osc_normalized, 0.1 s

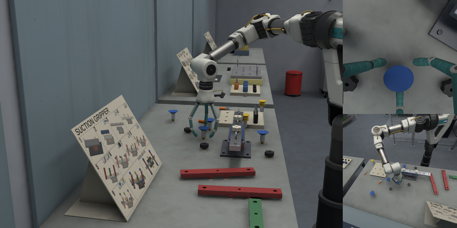R 343 -501 29, 2 -2 -100, 44 90 -1, 61, tips 0 -37 199, 31 18 200, -32 18 200. Base. Camera 907 1117 603, -24 -93 -27, -97 25 0

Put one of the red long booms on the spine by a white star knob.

[-0.003, 0.003, 0.054, 0.000, 0.000, 0.000, 0.23, 0.000, -0.036, 0.006, 0.029, 0.018, 0.000, -0.029, 0.020, 0.000, 0.000, 0.000, 0.000]
